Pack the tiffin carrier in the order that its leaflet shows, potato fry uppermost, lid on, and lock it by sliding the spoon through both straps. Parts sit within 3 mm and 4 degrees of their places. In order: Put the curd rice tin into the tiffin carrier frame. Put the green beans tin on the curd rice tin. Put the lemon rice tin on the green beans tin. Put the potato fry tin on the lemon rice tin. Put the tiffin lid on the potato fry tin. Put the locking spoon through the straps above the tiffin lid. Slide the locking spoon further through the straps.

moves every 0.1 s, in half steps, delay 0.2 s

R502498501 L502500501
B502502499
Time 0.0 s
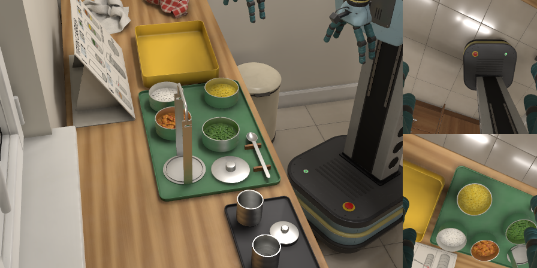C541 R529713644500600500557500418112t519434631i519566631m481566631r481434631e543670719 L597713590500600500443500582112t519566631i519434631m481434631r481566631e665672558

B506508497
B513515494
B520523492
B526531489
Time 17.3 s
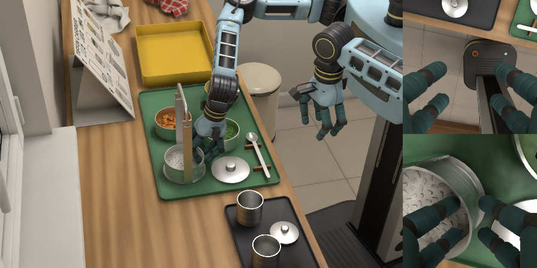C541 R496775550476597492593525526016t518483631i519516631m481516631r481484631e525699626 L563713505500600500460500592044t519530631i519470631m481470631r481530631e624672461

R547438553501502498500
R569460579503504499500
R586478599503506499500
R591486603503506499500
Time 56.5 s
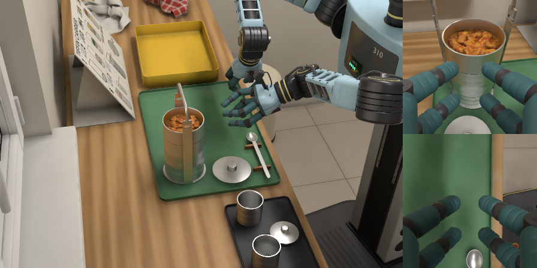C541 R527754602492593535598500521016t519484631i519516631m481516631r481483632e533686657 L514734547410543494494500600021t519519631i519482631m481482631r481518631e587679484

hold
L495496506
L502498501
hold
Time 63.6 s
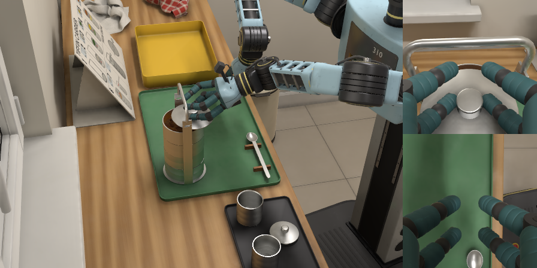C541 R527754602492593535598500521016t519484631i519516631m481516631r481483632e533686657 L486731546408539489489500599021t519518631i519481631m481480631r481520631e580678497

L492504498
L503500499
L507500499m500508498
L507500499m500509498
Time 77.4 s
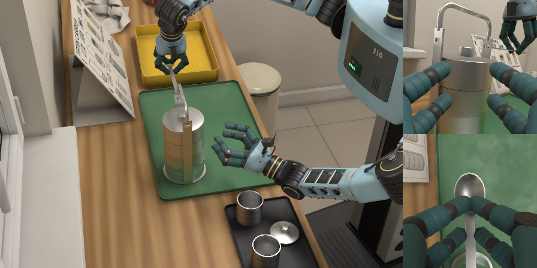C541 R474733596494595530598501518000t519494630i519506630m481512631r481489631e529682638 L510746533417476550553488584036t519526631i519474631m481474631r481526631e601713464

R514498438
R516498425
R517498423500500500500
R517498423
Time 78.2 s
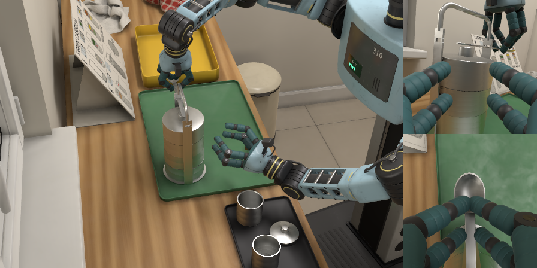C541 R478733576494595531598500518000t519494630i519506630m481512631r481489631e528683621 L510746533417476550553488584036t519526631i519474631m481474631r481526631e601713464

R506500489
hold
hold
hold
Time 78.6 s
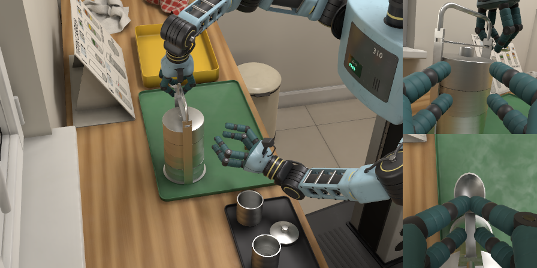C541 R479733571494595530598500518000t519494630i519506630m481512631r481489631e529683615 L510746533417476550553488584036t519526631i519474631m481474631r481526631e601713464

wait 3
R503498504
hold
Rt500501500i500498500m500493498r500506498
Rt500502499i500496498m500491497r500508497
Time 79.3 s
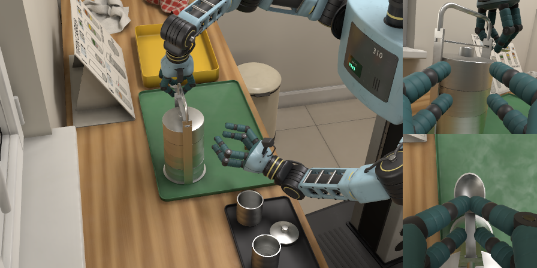C541 R479733571494595530598500518000t519494630i519506630m481512631r481489631e529683616 L510746533417476550553488584036t519526631i519474631m481474631r481526631e601713464

Rt500505498i500491496m500487495r500513495
Rm500486494
hold
R505498496
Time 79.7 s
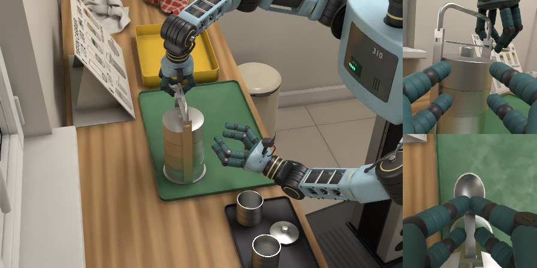C541 R479733571494595530598500518000t519494630i519506630m481512632r481489631e529683616 L510746533417476550553488584036t519526631i519474631m481474631r481526631e601713464

R505498491501500498500
Rr500513494
hold
hold
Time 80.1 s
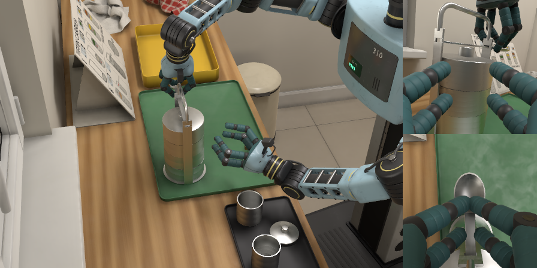C541 R479733570495595531598500518000t519494630i519506630m481511632r481489632e529684615 L510746533417476550553488584036t519526631i519474631m481474631r481526631e601713464

hold
R502496501
hold
hold
hold
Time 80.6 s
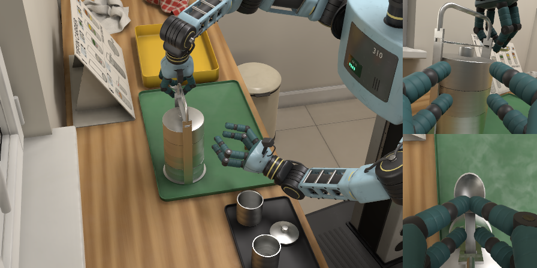C541 R479732570495595531598499518000t519494630i519506630m481511632r481489631e529684614 L510746533417476550553488584036t519526631i519474631m481474631r481526631e601713464

hold
R504498497
R505498494
R506500489
R505500491
hold
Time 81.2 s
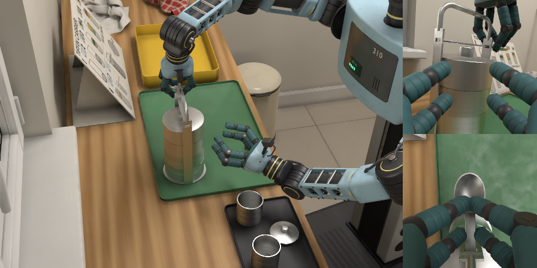C541 R480732569495595531598499518000t519494630i519506630m481511632r481489631e529684612 L510746533417476550553488584036t519526631i519474631m481474631r481526631e601713464

R504498497
hold
hold
hold
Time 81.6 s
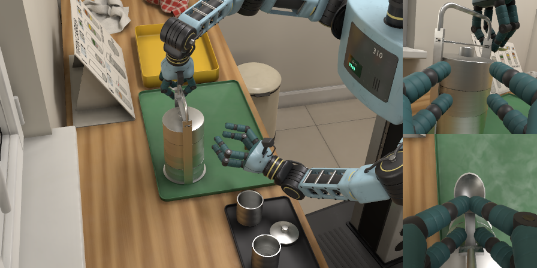C541 R480732568495595531598499518000t519494630i519506630m481511632r481489631e529684612 L510746532417476550553488584036t519526631i519474631m481474631r481526631e601713464

Rm500487494
Rt500501499i500496498m500491496r500509496
Rt500495500i500504500m500499498r500500498
Rt500490501i500510501m500504500r500495500
Ri500510501m500505500r500494500
Rm500505500r500495500
Rm500503500r500497500
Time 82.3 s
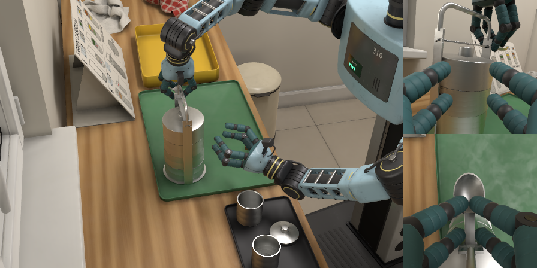C541 R480732567495595531598499518004t519489630i519509630m481513631r481487631e530684611 L510746533417476550553488584036t519526631i519474631m481474631r481526631e601713464

Rm500501500r500499500
R503500504502500501500
R501500512504500502500
R500500518508500502500
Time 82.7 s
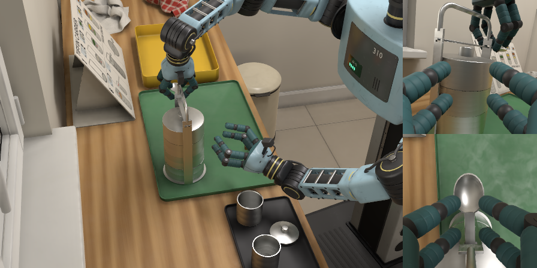C541 R480732567495595531598499518016t519484631i519516631m481517631r481483631e530684611 L510746533417476550553488584036t519526631i519474631m481474631r481526631e601713464

R499498524510500503500
R499498524510500503500
R500498518
hold
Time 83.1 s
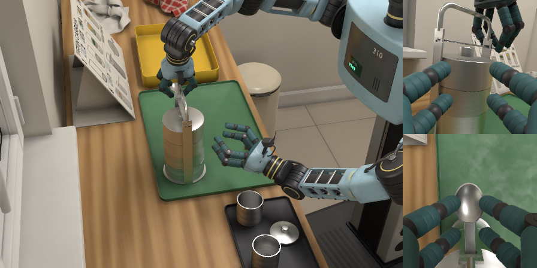C541 R479732570494593535598500518016t519484631i519516631m481517631r481483631e529684612 L510746533417476550553488584036t519526631i519474631m481474631r481526631e601713464

hold
Rt500505500i500495500m500494500r500505500
hold
Rt500505500m500494500r500505500
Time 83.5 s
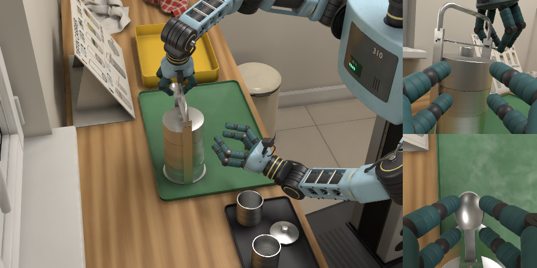C541 R479732572493593537598500518015t519485631i519516631m481516631r481484631e529684613 L510746533417476550553488584036t519526631i519474631m481474631r481526631e601713464

Rt500505500i500495500m500494500r500505500
Rt500505500i500495500m500499500r500501500
Rt500505500i500495500
Rt500504500i500495500r500500499
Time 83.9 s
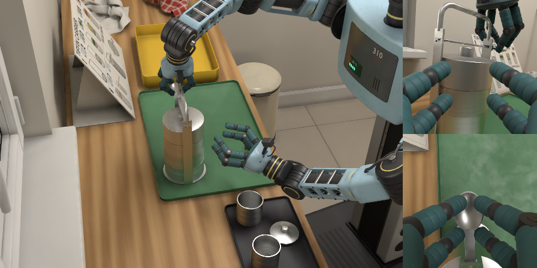C541 R479732572493593537598500518004t519491631i519510631m481512632r481487632e529684613 L510746533417476550553488584036t519526631i519474631m481474631r481526631e601713464

R504500497t500502499i500498499m500495498r500505498
R505500491t500504498i500494497m500490496r500510497
R506500485t500502498i500496498m500492497r500507498
R507498483
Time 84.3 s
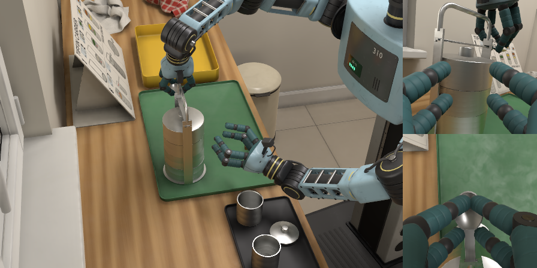C541 R479732571493593537598500518000t519494631i519507631m481511631r481488631e529684612 L510746533417476550553488584036t519526631i519474631m481474631r481526631e601713464

R507498483
R506500485
R506500489t500499500i500500499m500496498r500504498
Rt500494500i500505500m500501499r500499499
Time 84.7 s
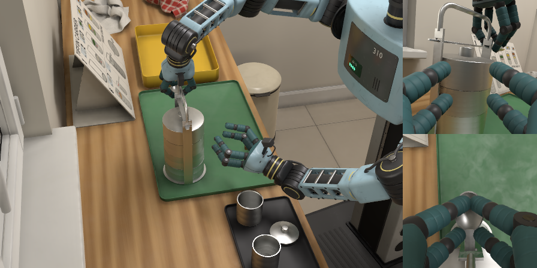C541 R480732568493593537598500518000t519494630i519507631m481511631r481488631e530684609 L510746532417476550553488584036t519526631i519474631m481474631r481526631e601713464

Rt500490501i500509501m500505500r500496500
Ri500509501m500505500r500496500
Rm500505500r500496500
Rm500502500r500498500
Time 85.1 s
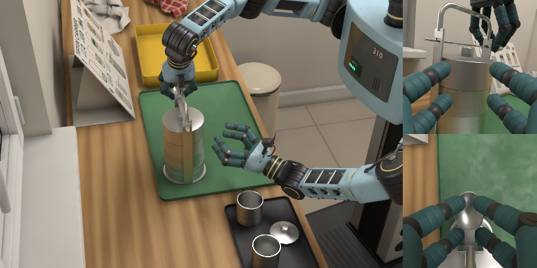C541 R480732567493593537598500518013t519485631i519514631m481515631r481485631e530684608 L510746533417476550553488584036t519526631i519474631m481474631r481526631e601713464

hold
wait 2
R502490505 L508494497
R503480508t500495500i500505500m500505500r500495500 L517486493
R506462519t500490500i500509500m500509500r500491500 L530476486
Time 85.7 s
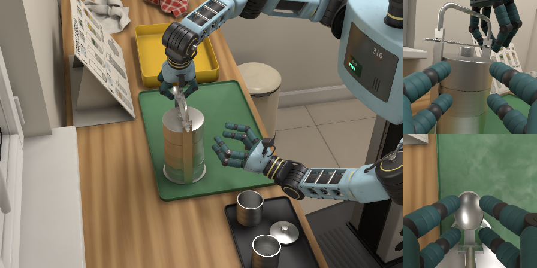C541 R480732567493593537598500518017t519484632i519517631m481517631r481483631e530684608 L510746532417476550553488584036t519526631i519474631m481474631r481526631e601713464

R511448531 L538468479e544486471
R523438550e505452552 L537468481e546494472
R533436567e510442573 L531474484e540502480
R538440574e515442580
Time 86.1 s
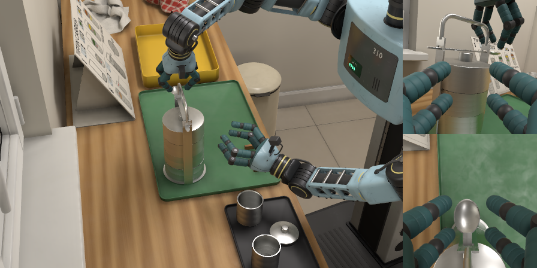C541 R481726570493593537598500518034t519475632i519524632m481524631r481476631e530682611 L515742530416476549553488584036t519526631i519474631m481474631r481526631e606711461

R536448570501500498500e518448570 L508492497
R528460555e517462549
R519472537
R512484520
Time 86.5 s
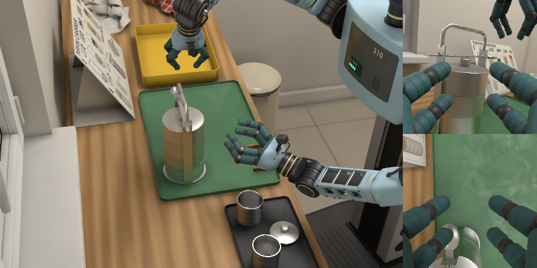C541 R487715583492593537598501519036t519474632i519526632m481526631r481474631e533670627 L518739528417476550553488584036t519526631i519474631m481474631r481526631e611711458

hold
hold
hold
hold
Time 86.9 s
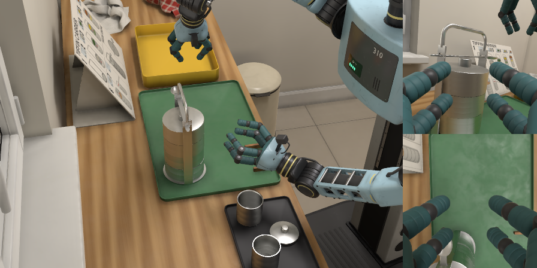C541 R488713585493593537598500519036t519474632i519526632m481526631r481474631e534668629 L518739528417476550553488584036t519526631i519474631m481474631r481526631e611711458

hold
hold
hold
hold
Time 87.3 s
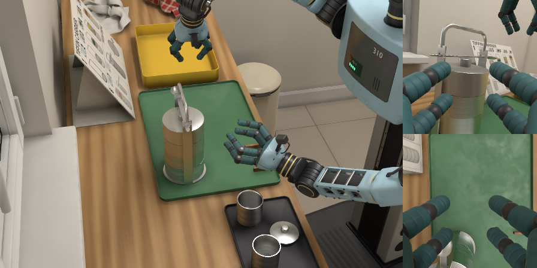C541 R488713585493593537598500519036t519474632i519526632m481526631r481474631e534668629 L518739528417476550553488584036t519526631i519474631m481474631r481526631e611711458

hold
hold
hold
hold
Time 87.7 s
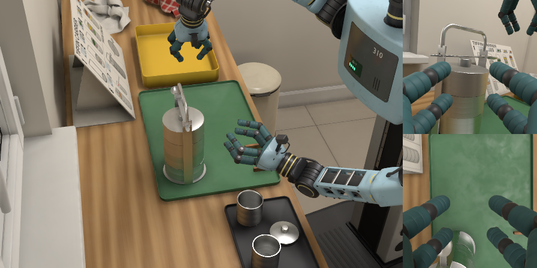C541 R488713585493593537598500519036t519474632i519526632m481526631r481474631e534668629 L518739528417476550553488584036t519526631i519474631m481474631r481526631e611711458

done
